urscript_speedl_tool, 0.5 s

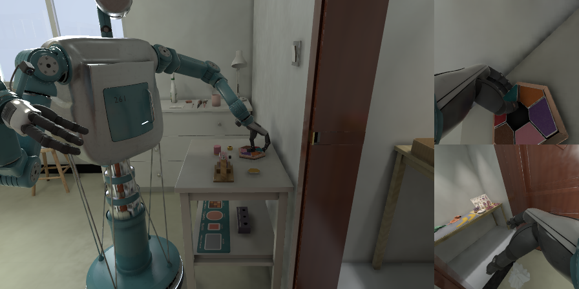R -274 156 487, 81 53 26, 35 -6 -94, 96, tips 15 -12 123, 21 106 124, 4 106 125. L 194 458 1179, -1 100 -1, -100 -1 6, 27, tips 15 -23 125, 24 -66 126, 7 -64 125. Base. Camera 485, -1 34 94, 100 2 0

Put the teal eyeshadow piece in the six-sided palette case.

speedl(in_tool([0.000, 0.000, 0.000, 0.00, 0.00, 0.00]), a=5) # right
rq_move(0) # right
set_thumb([0.000, 0.000, 0.000]) # right
set_index([0.000, 0.000, 0.000]) # right
set_middle([0.000, 0.000, 0.000]) # right
speedl(in_tool([0.000, 0.000, 0.000, 0.00, 0.00, 0.00]), a=5) # left
rq_move(174) # left
set_thumb([-0.005, 0.035, 0.008]) # left
set_index([0.002, -0.021, 0.004]) # left
set_middle([0.000, -0.013, 0.004]) # left
set_base([0.000, 0.000, 0.000])
